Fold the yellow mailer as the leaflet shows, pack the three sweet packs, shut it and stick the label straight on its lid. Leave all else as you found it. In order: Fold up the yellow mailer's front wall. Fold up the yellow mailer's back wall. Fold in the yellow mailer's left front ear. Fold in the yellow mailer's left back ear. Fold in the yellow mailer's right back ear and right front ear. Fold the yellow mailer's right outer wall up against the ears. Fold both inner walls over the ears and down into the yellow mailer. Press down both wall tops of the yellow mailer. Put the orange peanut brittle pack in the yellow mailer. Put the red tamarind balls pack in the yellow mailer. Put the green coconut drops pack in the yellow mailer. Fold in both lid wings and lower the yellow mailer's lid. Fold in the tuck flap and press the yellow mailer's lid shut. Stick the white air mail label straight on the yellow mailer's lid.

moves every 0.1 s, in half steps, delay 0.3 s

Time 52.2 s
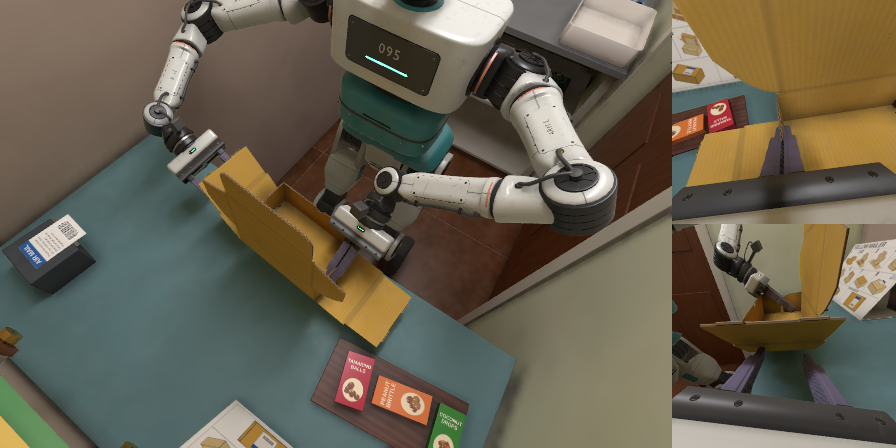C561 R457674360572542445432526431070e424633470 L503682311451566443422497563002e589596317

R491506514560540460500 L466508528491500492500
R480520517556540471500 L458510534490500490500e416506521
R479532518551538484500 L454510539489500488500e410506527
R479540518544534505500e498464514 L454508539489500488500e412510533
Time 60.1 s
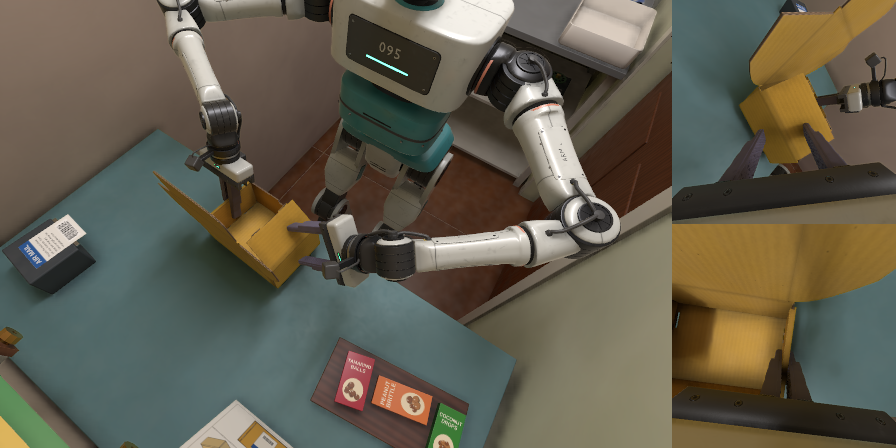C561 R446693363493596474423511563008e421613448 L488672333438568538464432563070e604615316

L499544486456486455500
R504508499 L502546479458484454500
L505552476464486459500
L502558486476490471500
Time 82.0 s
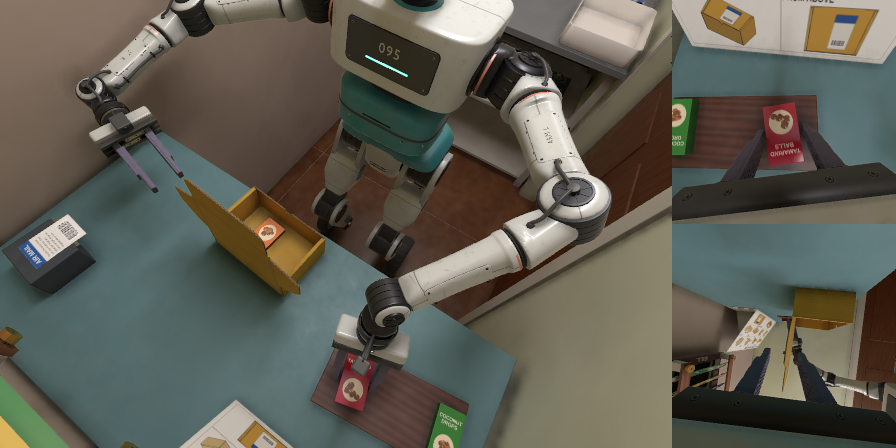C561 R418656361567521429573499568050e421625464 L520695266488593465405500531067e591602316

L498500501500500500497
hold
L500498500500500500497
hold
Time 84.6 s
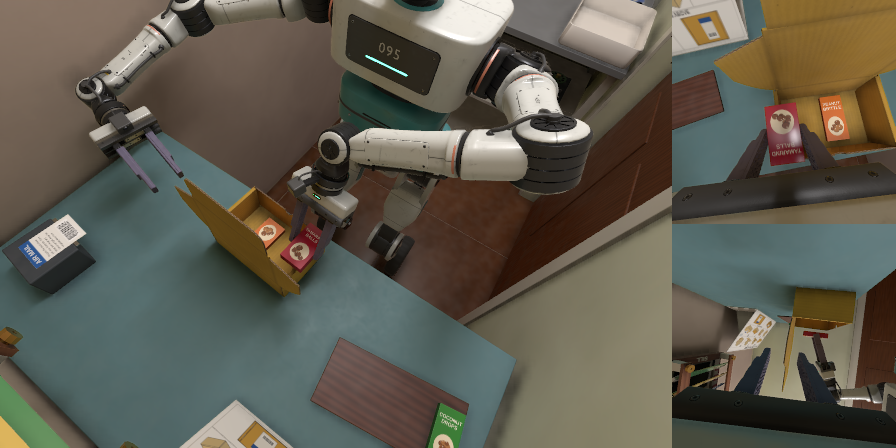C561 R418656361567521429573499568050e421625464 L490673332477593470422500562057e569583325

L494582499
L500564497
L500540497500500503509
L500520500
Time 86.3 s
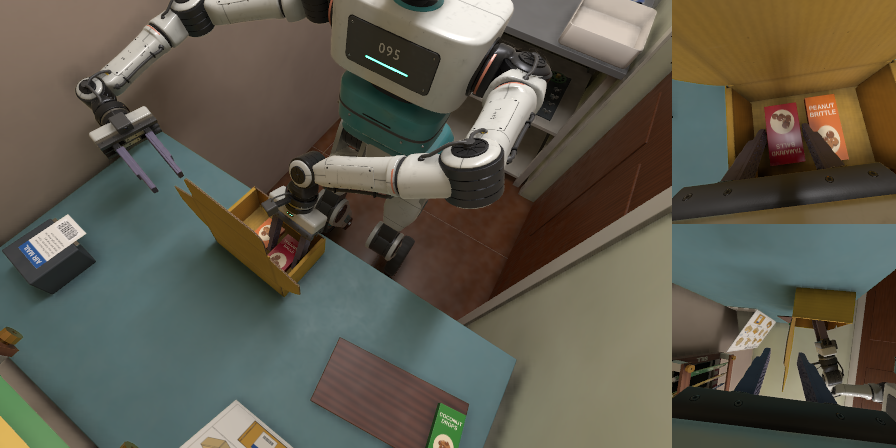C561 R418656361567521428573499568050e421625464 L478696335476593471422499562066e555598328

L510404500e524438502
L542416503
L578442501
L598470477
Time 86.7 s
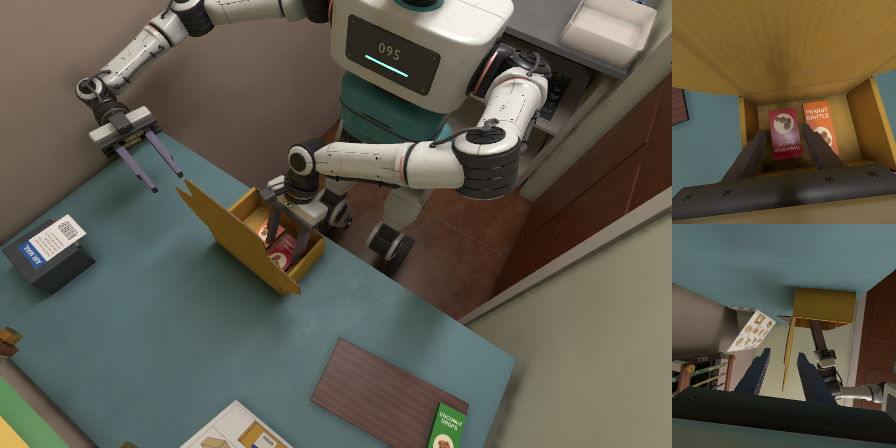C561 R418656361567521428573499568050e421625464 L479683335476593471422499562066e557592328

L599492448500498497500
L591508419e604502475
L583512397500498497500e606510481
L581514391500496500500e602522486
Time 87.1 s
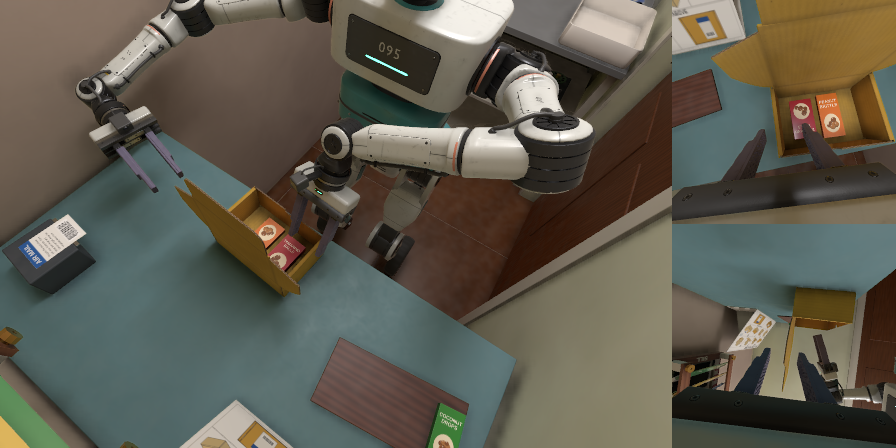C561 R418656361567521429573499568050e421625464 L496672332476592471422499562066e573582324

L580516390500494500500e597524492
L581518391500494497500e584524499
L579518393499492498500
L578518394500492500500e572542503
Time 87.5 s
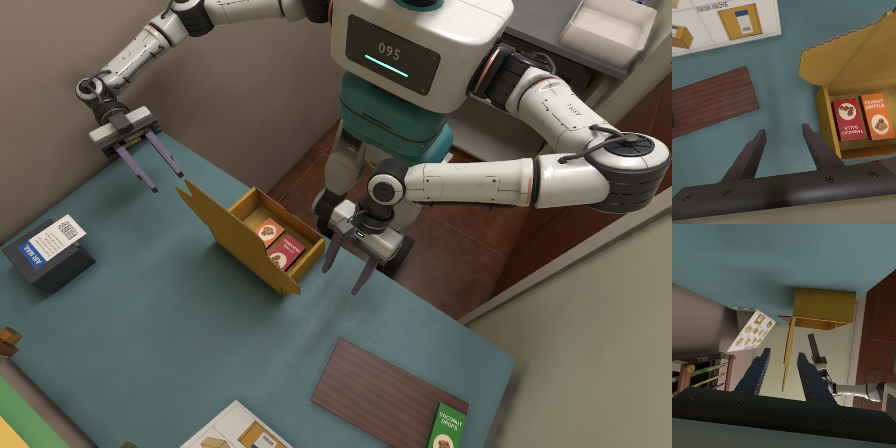C561 R418656361567521428573499568050e421625464 L514675310477593471420499560066e596584319

L578520394500492500503
L579518393499490498500
L576512395499490498500
L575506396497490500500
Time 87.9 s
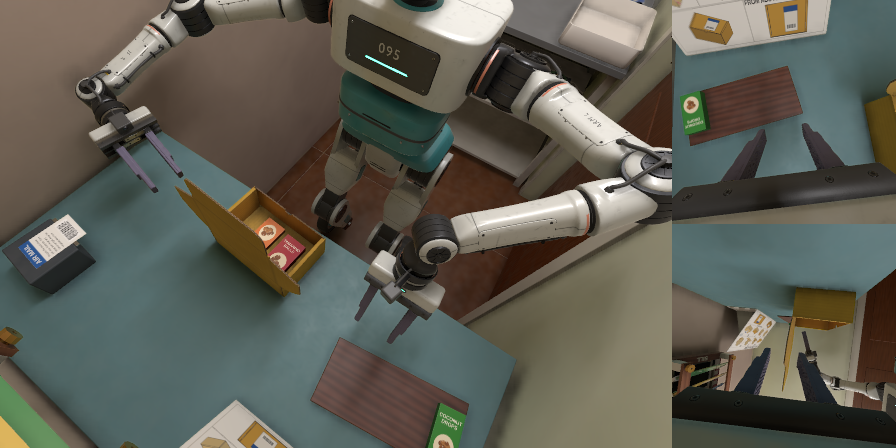C561 R418656361567521428573499568050e421625464 L532679286479593470417499556066e614592320

L572502396498490501500
L570500397500490500500e503508500
L568500404499492498500e492506496
L553500425497494500500
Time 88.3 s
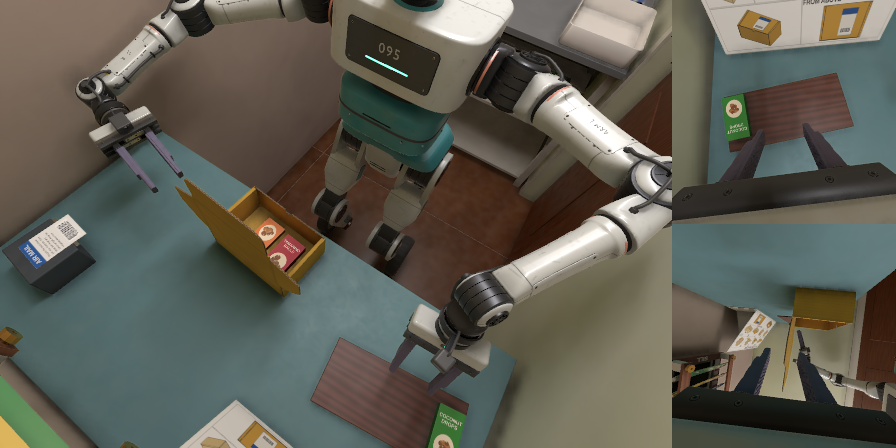C561 R418656361567521428573499568050e421625464 L549681263481593468413500550069e623597321

L534500449497494500500
L515498474
hold
hold
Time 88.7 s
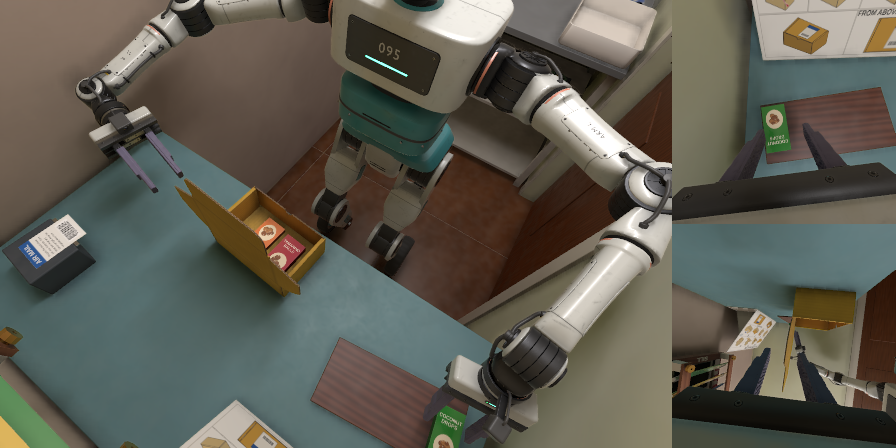C561 R418656361567521428573499568050e421625464 L562681244483593467411499545069e622600320

L502510496
L505524494500500500497
L502542493
L499554496
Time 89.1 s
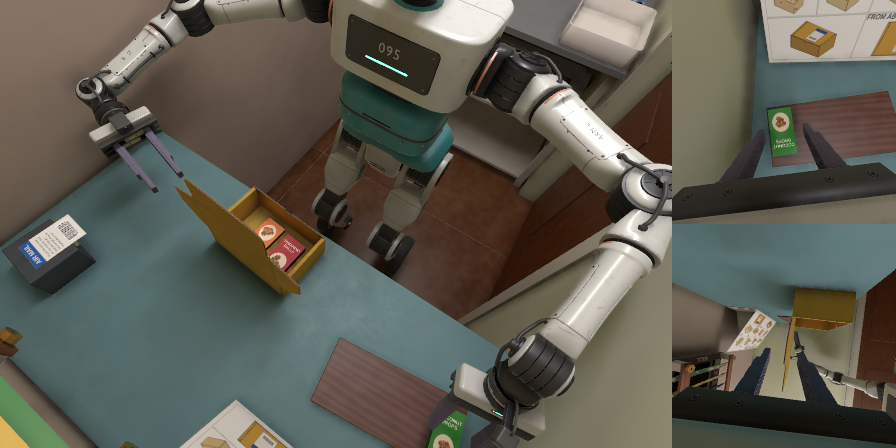C561 R418656361567521428573499568050e421625464 L563681242484593466410500544069e622600320

L498550497
L498540497498500501497
L499522498
L502506499500500500497
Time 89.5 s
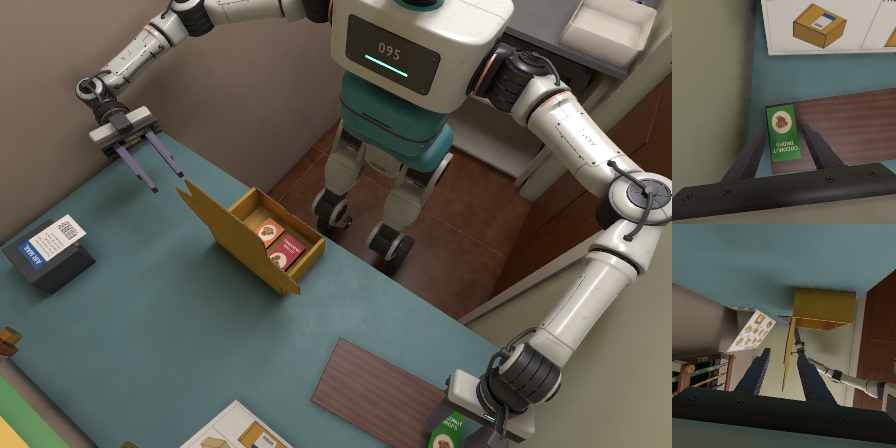C561 R418656361567521428573499568050e421625464 L564691241484593467410500544066e619604319

hold
L500500500500500500497
hold
L500500500500500500497
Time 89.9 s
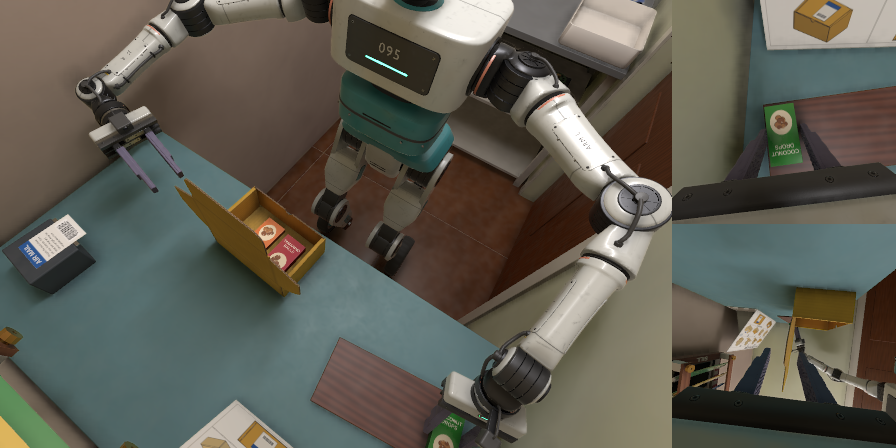C561 R418656361567521428573499568050e421625464 L563695240483593466410500544060e618606318

hold
L500500500500500500497
hold
hold
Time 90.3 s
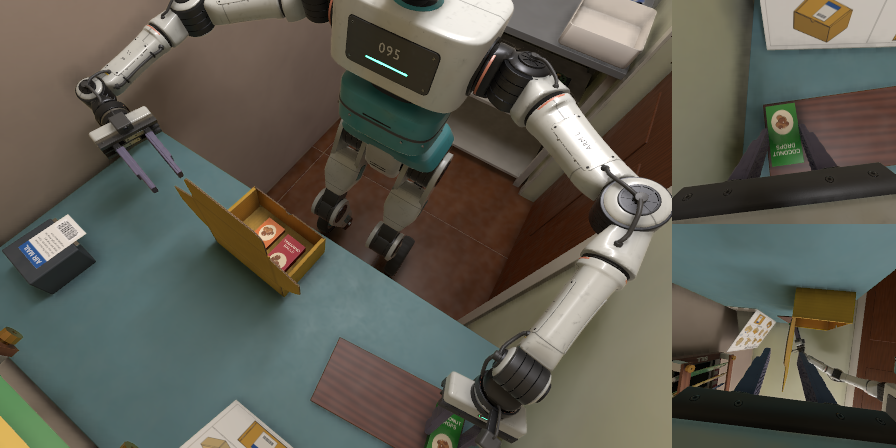C561 R418656361567521428573499568050e421625464 L563695240483593466410500544053e618606318

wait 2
L495486504
L487472512
L471458532500502500500
L458452557500504500500
L446456581500506500500e517464510
L436468598502508499500e508468507
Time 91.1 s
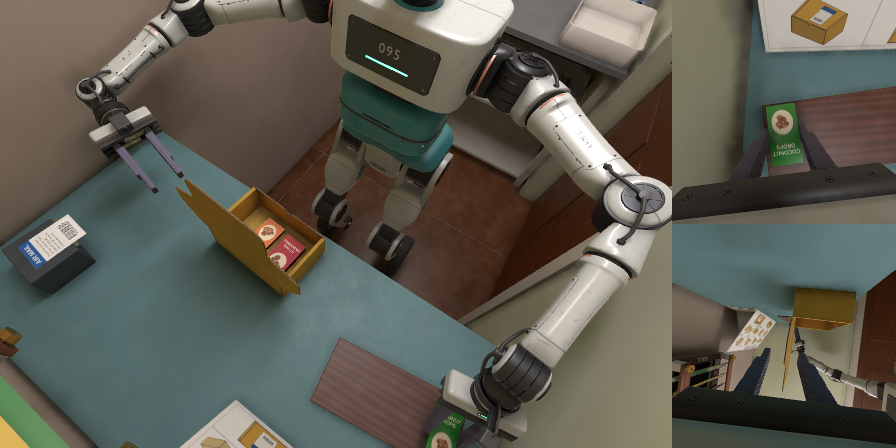C561 R418656361567521429573499568050e421625464 L562692241483593466410500544053e619605319

L432474606502510499500e501474504
L431474607500510500500e490480500
L429478606500510500500e480478497
L427482605503510500500e465478494
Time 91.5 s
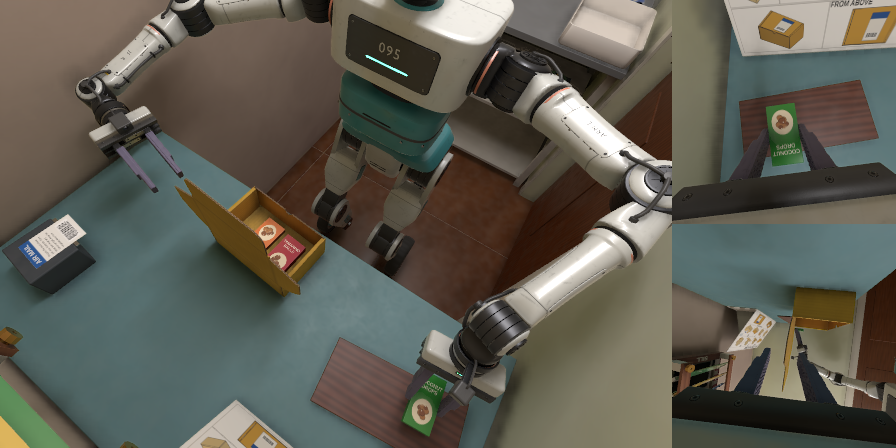C561 R418656361567521429573499568050e421625464 L551683258482593467412500548053e622598320

L424486605503508500500e454476492
L424488605501508502500
L424486605500508500500
L425488604502506499500
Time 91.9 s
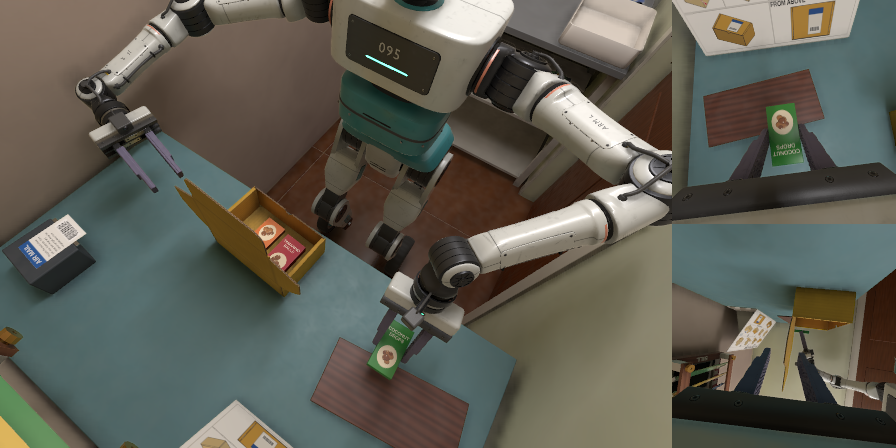C561 R418656361567521429573499568050e421625464 L535678282480593468416500554053e618593320

L424488605503506500500e416478498
L425488607501506502500e409476506
L425486604e404478512
L423486601500504500500e399484519
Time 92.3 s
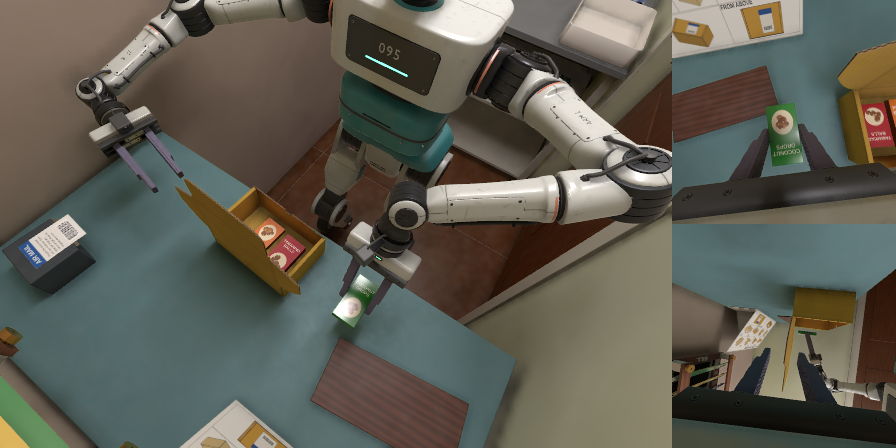C561 R418656361567521429573499568050e421625464 L518675305479593469419501558053e603589318

L418490587e398490524
L413494573501502502500e400498530
L403498558501502502500e404508535
L398500544e406514541
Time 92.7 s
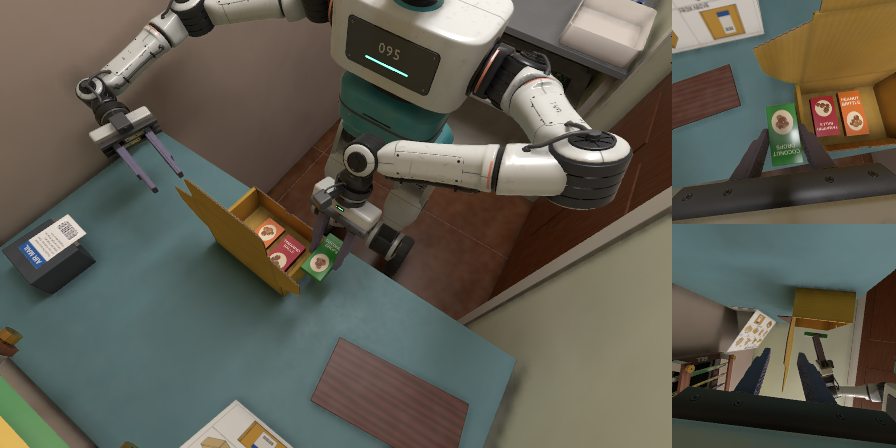C561 R418656361567521429573499568050e421625464 L501672328477593470421501561053e581584321

L396502535
L402508533
L430534523500502503500
L460558510
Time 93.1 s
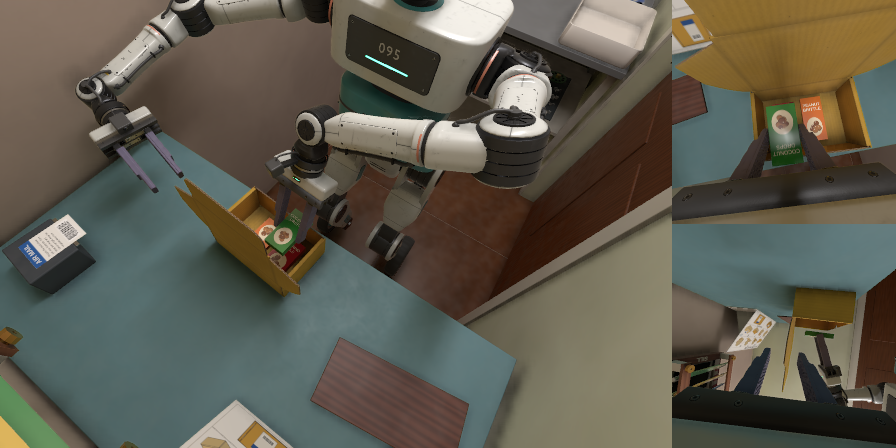C561 R418656361567521429573499568050e421625464 L480672341478593471421501562053e559585329

L484576502
L497580500
L500562497
L500538500500502500512
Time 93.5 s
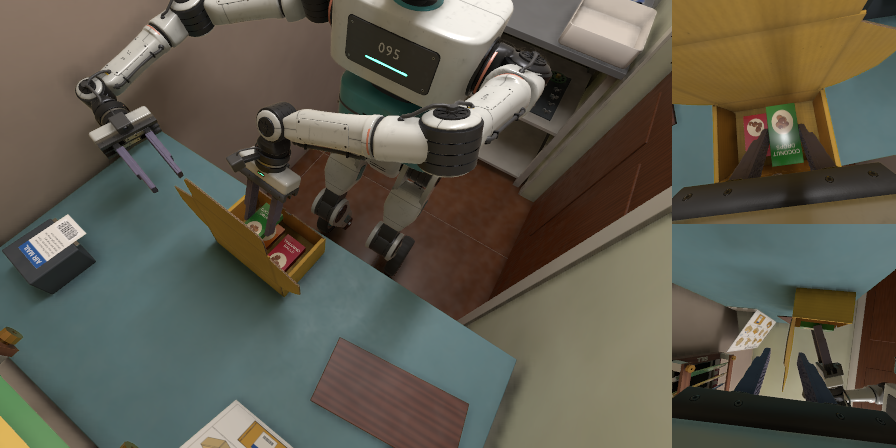C561 R418656361567521428573499568050e421625464 L464679347477593471422500562053e545593337

L500516500
hold
L502506499
hold
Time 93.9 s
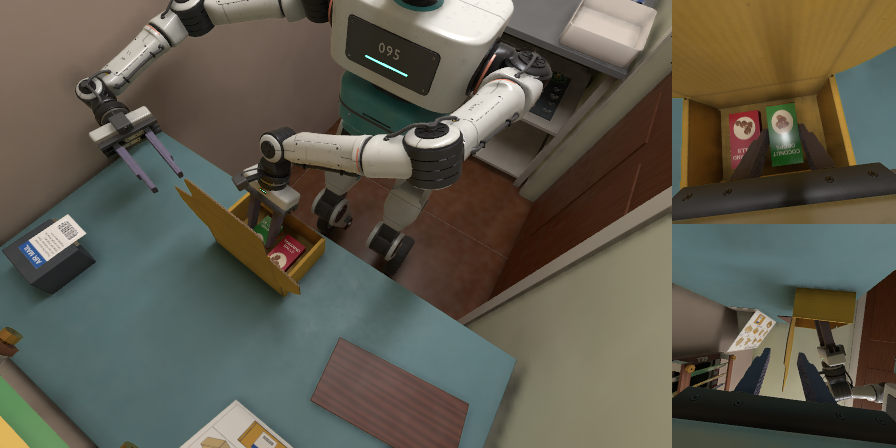C561 R418656361567521428573499568050e421625464 L464692347476593471422500563053e542601337

hold
L500500500
hold
hold
R513500490 L500480500
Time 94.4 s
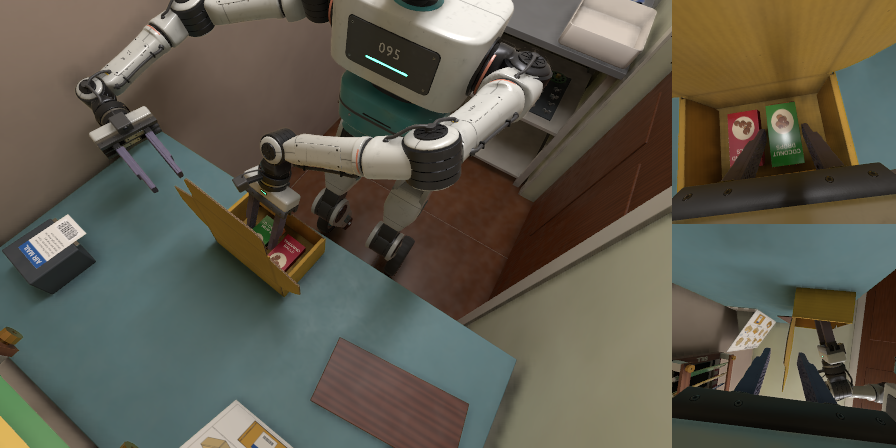C561 R418656361567521428573499568050e421625464 L464693347476593471422500563065e542601337

R527500480500498500500 L500458500
R543500468498494501500 L503430498501498502500
R555500456498490501500 L512414493504496502471e530444487
R561500452500490500500 L540426477512492503500
R561500452502490499500e502496463 L569448466522488506500
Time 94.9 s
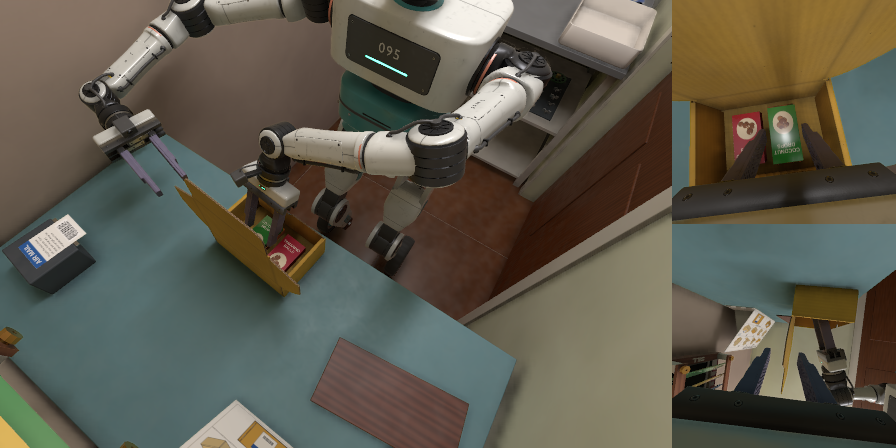C561 R422656358567521429572500569050e421625464 L464687347476593471422500563065e543599337

R560498453500490500500 L585464456527484510500
R555498454500490500500 L591468454530482510500
R540502467500494500500 L592472456532480509500
R524500479500496500460 L591472454530480507500
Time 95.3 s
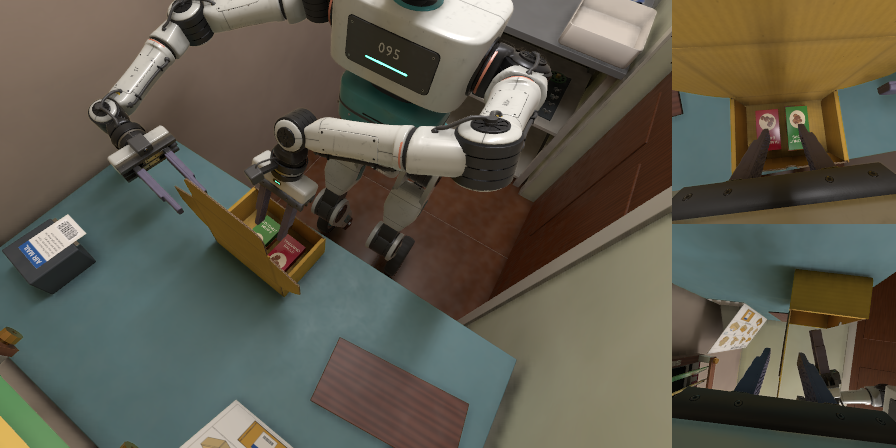C561 R435656347573521435567500575050e422625456 L475672341474594480418489557041e556589329

R513498490500498500460 L591474454530480507500
R503500498500500500460 L586474455532480509500
R500500500500500500460 L568478457537480510500
L542482459543478508500
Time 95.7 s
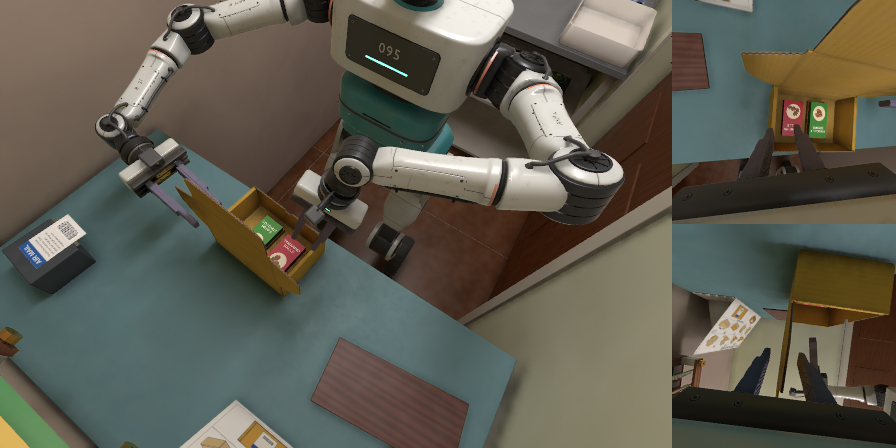C561 R443656341576521439563500578050e423626449 L495666331468595497413472539036e585591318

R500500500 L516488461550476507500
L495492464556474508500
L485492464557474510500
L484492465557474510500
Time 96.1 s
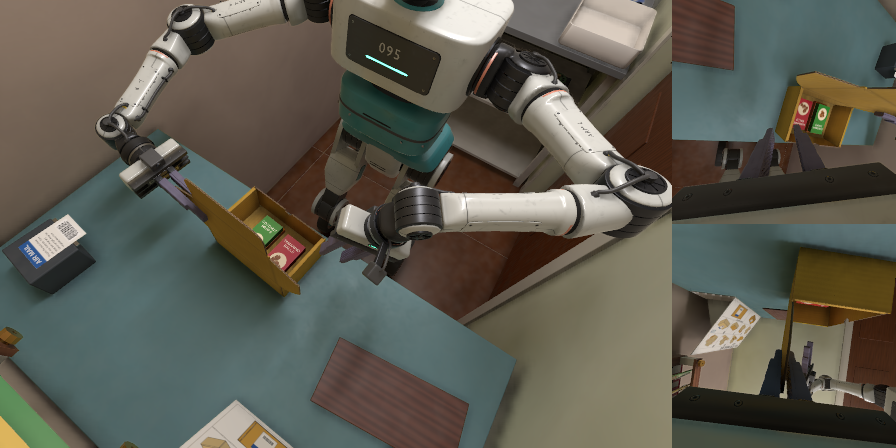C561 R444656340576521438563500578003e423626449 L507661322460589520411457513036e608597317

L484492465558474511500
L484494465558472511500
L484494465557472510500
R501502502498500501500 L484492465557472510500
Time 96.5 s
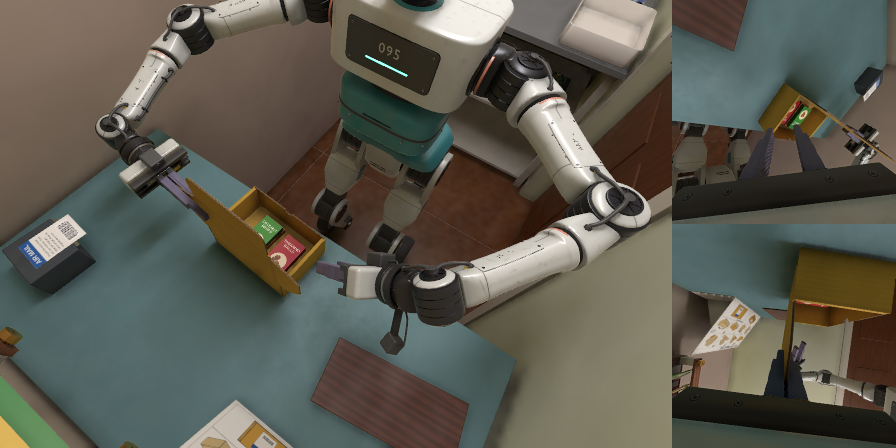C561 R444656340576521439563500578002e423626449 L505659314447571547415453475036e608607316

R506502508490500507500 L482492466557474510500
R511504514482500513500 L485494466556474511500
R512504516479500516500 L488496474543480508500
R512504516479500516500 L491496482528486504500
